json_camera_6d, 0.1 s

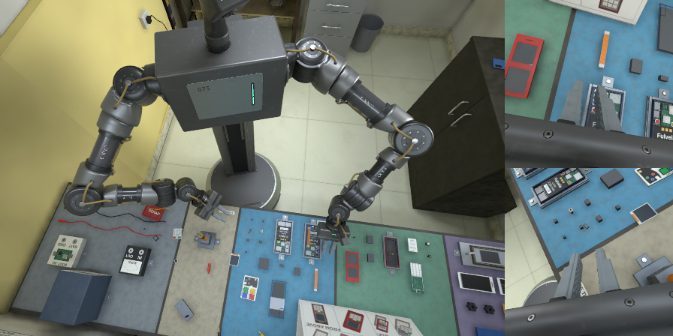R -112 200 1021, 63 58 52, -47 81 -34, 20. L 293 323 973, -7 88 48, -99 -12 8, 17. Base. Camera 1113, -3 -40 -91
{"right": {"position": [-0.112, 0.200, 1.021], "rotation": [0.619, 0.027, -0.785, -0.472, 0.812, -0.344], "gripper": 0.020}, "left": {"position": [0.293, 0.323, 0.973], "rotation": [-0.129, 0.465, -0.876, -0.989, -0.122, 0.081], "gripper": 0.017}, "base": [0.000, 0.000, 0.000]}

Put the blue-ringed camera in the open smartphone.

{"right": {"position": [-0.168, 0.188, 1.029], "rotation": [0.586, 0.065, -0.808, -0.535, 0.779, -0.326], "gripper": 0.020}, "left": {"position": [0.293, 0.323, 0.973], "rotation": [-0.128, 0.463, -0.877, -0.989, -0.121, 0.081], "gripper": 0.017}, "base": [0.000, 0.000, 0.000]}
